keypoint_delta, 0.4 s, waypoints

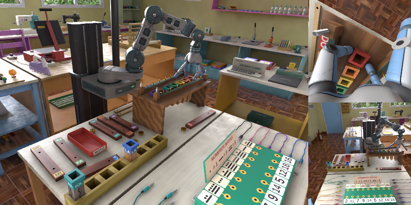R 257 441 1323, -4 100 -3, 52 0 -85, 57, tips 0 -38 158, 122 0 140, 0 38 157, -122 0 140. Base. Camera 642, 2 44 90, 100 -5 0

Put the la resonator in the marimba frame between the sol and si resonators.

R491454482498500503503500496t500498500i501500499m500502500r498500498 B500500500
